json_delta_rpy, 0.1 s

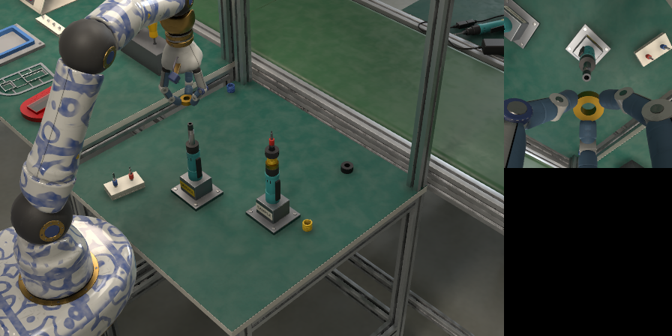R 494 162 1043, 1 0 -100, -28 96 0, 25, tips 0 -20 146, 18 11 146, -18 10 146. Base. Camera -258 -1103 2097, 45 61 -66, 79 -61 -3

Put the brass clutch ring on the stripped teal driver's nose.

{"arm": {"position": {"x": 0.0, "y": 0.2, "z": -1.3}, "grip": 0.07}}
